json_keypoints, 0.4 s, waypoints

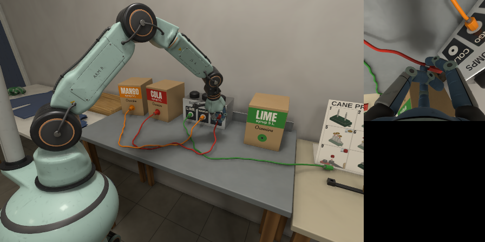R 551 -283 108, 35 -1 -94, 94 0 35, 20, tips 0 28 100, 9 5 146, -14 6 149. Base. Camera -274 -561 532, 78 45 -44, 49 -87 -2
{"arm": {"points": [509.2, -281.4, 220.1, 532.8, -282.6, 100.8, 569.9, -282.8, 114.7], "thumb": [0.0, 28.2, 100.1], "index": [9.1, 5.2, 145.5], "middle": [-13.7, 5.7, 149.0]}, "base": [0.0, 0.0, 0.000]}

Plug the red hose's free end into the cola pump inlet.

{"arm": {"points": [539.2, -256.2, 199.3, 553.9, -257.0, 79.6, 577.5, -257.0, 85.0], "index": [4.4, 5.2, 143.5], "middle": [-8.3, 4.1, 147.1]}, "base": [0.2, 0.0, 0.000]}
